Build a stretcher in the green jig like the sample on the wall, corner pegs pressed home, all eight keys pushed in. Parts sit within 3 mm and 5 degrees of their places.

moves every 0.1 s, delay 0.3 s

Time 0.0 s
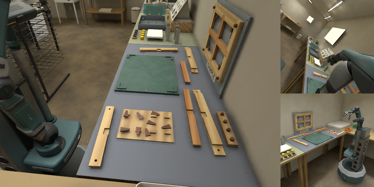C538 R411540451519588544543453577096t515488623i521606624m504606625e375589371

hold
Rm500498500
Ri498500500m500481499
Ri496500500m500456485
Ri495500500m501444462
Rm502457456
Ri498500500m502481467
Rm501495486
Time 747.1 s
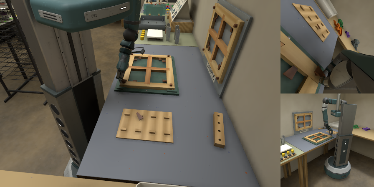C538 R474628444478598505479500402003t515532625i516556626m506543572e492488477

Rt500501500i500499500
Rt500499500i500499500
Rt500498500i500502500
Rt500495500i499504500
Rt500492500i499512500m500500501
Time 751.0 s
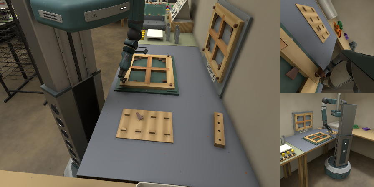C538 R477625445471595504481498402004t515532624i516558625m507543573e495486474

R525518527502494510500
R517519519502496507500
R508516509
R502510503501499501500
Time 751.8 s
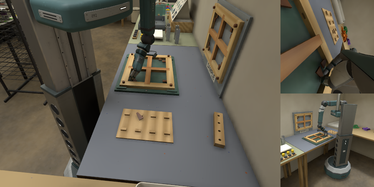C538 R488634458455589504491500400001t515534624i517556625m507543573e501499471

hold
Rt500501500i500500499m500500499
Rt500499500i500501500
Rt500496500i500503500
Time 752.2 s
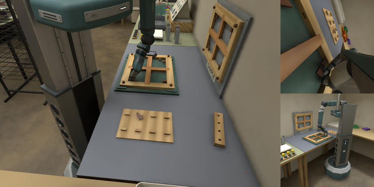C538 R488634458455589504491500400001t515534624i516556625m507543574e501499471

Rt500494500i500505500
Rt500494500i499509500
Rt500497500m500500501
hold
R500500500500501499500
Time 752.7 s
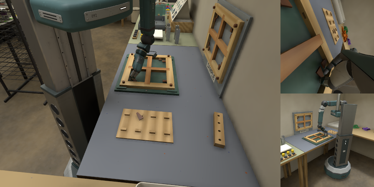C538 R488634458455589504491500400007t515530624i516560625m507543573e501499471

R500500501500502497500
R499499503499503495500
R499499502499503496500
R500499501
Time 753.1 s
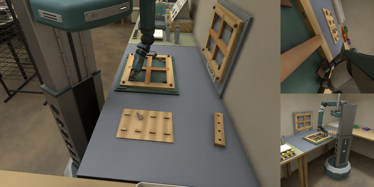C538 R488634458456590505490500401012t515528624i515566625m507543574e501498471

R501500501
R502501501
R502501502
R501500503
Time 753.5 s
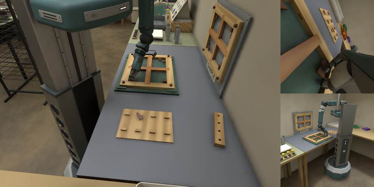C538 R488634459460592505487500401012t515528624i515566625m507544574e500498472

R501499504500500499500
R501500504
R502500504
R502500504
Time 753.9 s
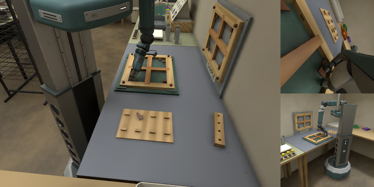C538 R489634460460592505487500401012t515528624i515566625m507544574e500498472

R502500502
R502500499500500501500
R502500499
R502500501
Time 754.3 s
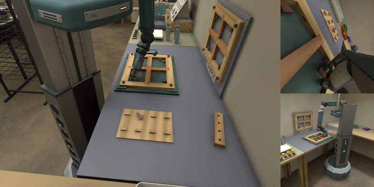C538 R490634461461592505487500401012t515528624i515566625m507544574e500498472

R502500505
R502500508500500499500
R502499509500500498500
R502499509
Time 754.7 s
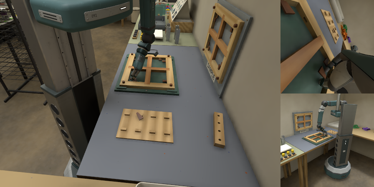C538 R491634462460592505487500401012t515528624i515566625m507544574e500499472

R502500510500500499500
R502500509500500499500
R501498504
R501494500
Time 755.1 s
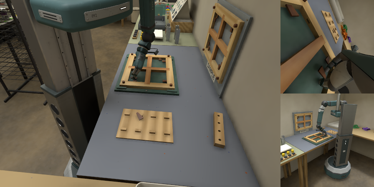C538 R492634466462592505487500401012t515528624i515566625m507544574e499499473

R500488498
R500484498
R500488499
hold
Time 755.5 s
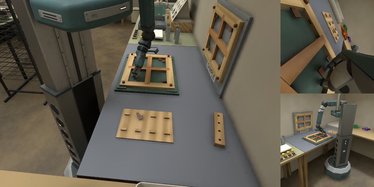C538 R493633467463593505487500401012t515528624i515566625m507544574e498497473

hold
hold
R500494499
R500489499
